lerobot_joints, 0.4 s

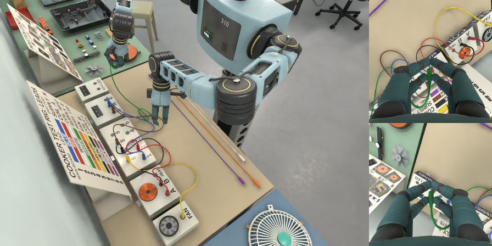R joints 109 68 -122 129 70 -83 -55, 411 -305 191, 18 -27 -95, -42 85 -32, 0, tips 18 -5 130, 19 8 130, -19 13 132, -19 -10 132. L joints 99 24 -107 115 -100 87 145, 406 76 193, 19 21 -96, 56 78 28, 0, tips 18 6 130, 19 -7 130, -19 -14 132, -19 9 132. Torso joints 787. Base. Camera 663 572 912, -36 -48 -80, -83 55 4
{"right_j1.pos": 109.2, "right_j2.pos": 68.2, "right_j3.pos": -121.6, "right_j4.pos": 128.5, "right_j5.pos": 69.7, "right_j6.pos": -83.2, "right_j7.pos": -54.9, "right_grip.pos": 0, "right_thumb_x.pos": 18.3, "right_thumb_y.pos": -4.8, "right_thumb_z.pos": 130.3, "right_index_x.pos": 18.6, "right_index_y.pos": 7.5, "right_index_z.pos": 130.5, "right_middle_x.pos": -18.6, "right_middle_y.pos": 12.7, "right_middle_z.pos": 131.7, "right_ring_x.pos": -18.6, "right_ring_y.pos": -10.1, "right_ring_z.pos": 131.7, "left_j1.pos": 98.8, "left_j2.pos": 24.0, "left_j3.pos": -107.3, "left_j4.pos": 114.9, "left_j5.pos": -99.6, "left_j6.pos": 86.7, "left_j7.pos": 145.5, "left_grip.pos": 0, "left_thumb_x.pos": 18.5, "left_thumb_y.pos": 6.1, "left_thumb_z.pos": 130.3, "left_index_x.pos": 18.6, "left_index_y.pos": -6.5, "left_index_z.pos": 130.4, "left_middle_x.pos": -18.6, "left_middle_y.pos": -13.6, "left_middle_z.pos": 131.5, "left_ring_x.pos": -18.6, "left_ring_y.pos": 9.5, "left_ring_z.pos": 131.6, "t1.pos": 786.8, "forward.pos": 0.0, "left.pos": 0.0, "turn_left.pos": 0.0}

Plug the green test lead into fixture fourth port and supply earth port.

{"right_j1.pos": 98.8, "right_j2.pos": 67.7, "right_j3.pos": -121.3, "right_j4.pos": 125.0, "right_j5.pos": 50.5, "right_j6.pos": -59.6, "right_j7.pos": -25.1, "right_grip.pos": 0, "right_thumb_x.pos": 18.3, "right_thumb_y.pos": -1.5, "right_thumb_z.pos": 128.8, "right_index_x.pos": 18.6, "right_index_y.pos": 2.3, "right_index_z.pos": 127.7, "right_middle_x.pos": -18.6, "right_middle_y.pos": 2.9, "right_middle_z.pos": 128.1, "right_ring_x.pos": -18.6, "right_ring_y.pos": -1.6, "right_ring_z.pos": 127.9, "left_j1.pos": 89.8, "left_j2.pos": 17.4, "left_j3.pos": -108.1, "left_j4.pos": 107.6, "left_j5.pos": -124.2, "left_j6.pos": 71.8, "left_j7.pos": 171.9, "left_grip.pos": 0, "left_thumb_x.pos": 18.5, "left_thumb_y.pos": 3.2, "left_thumb_z.pos": 129.1, "left_index_x.pos": 18.6, "left_index_y.pos": -1.9, "left_index_z.pos": 128.3, "left_middle_x.pos": -18.6, "left_middle_y.pos": -4.8, "left_middle_z.pos": 128.0, "left_ring_x.pos": -18.6, "left_ring_y.pos": 1.7, "left_ring_z.pos": 128.6, "t1.pos": 785.6, "forward.pos": 0.0, "left.pos": -0.1, "turn_left.pos": 0.0}
